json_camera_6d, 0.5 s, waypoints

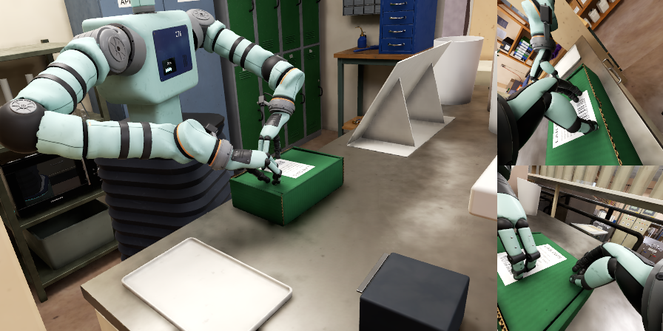R 47 29 856, 49 59 65, 85 -16 -49, 5, tips 12 31 104, 18 49 105, 3 49 105. L 59 -14 964, 13 92 37, 49 -38 78, 54, tips 13 -8 105, 18 -78 105, 4 -71 105. Base. Camera 456, -9 -91 -39
{"right": {"position": [0.047, 0.029, 0.856], "rotation": [0.183, -0.795, 0.579, 0.855, -0.163, -0.493], "gripper": 0.005, "thumb": [0.012, 0.031, 0.104], "index": [0.018, 0.049, 0.105], "middle": [0.003, 0.049, 0.105]}, "left": {"position": [0.059, -0.014, 0.964], "rotation": [-0.862, -0.085, 0.500, 0.492, -0.385, 0.781], "gripper": 0.054, "thumb": [0.013, -0.008, 0.105], "index": [0.018, -0.078, 0.105], "middle": [0.004, -0.071, 0.105]}, "base": [0.000, 0.000, 0.000]}

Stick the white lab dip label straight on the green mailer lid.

{"right": {"position": [0.048, 0.033, 0.858], "rotation": [0.186, -0.793, 0.580, 0.856, -0.159, -0.492], "gripper": 0.000, "thumb": [0.014, 0.040, 0.101], "index": [0.018, 0.042, 0.103], "middle": [0.003, 0.047, 0.104]}, "left": {"position": [0.094, -0.001, 0.938], "rotation": [-0.860, -0.088, 0.502, 0.493, -0.391, 0.777], "gripper": 0.037, "thumb": [0.013, -0.020, 0.103], "index": [0.018, -0.068, 0.106], "middle": [0.003, -0.067, 0.104]}, "base": [0.000, 0.000, 0.000]}
